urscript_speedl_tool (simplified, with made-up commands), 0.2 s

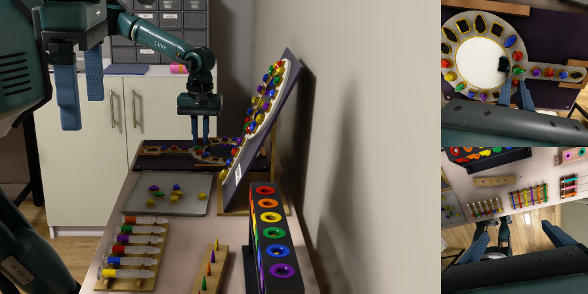R -162 169 590, 0 100 0, 1 0 -100, 110. L -50 456 1260, 0 100 0, -99 0 12, 15. Base. Camera 1290, 0 35 94, 100 -1 0

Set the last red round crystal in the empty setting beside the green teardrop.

right: speedl(in_tool([0.000, 0.000, 0.000, 0.00, 0.00, 0.00]), a=5)
right: rq_move(0)
left: speedl(in_tool([0.001, -0.001, 0.003, 0.00, 0.00, 0.00]), a=5)
left: rq_move(186)
set_base([0.000, 0.000, 0.00])
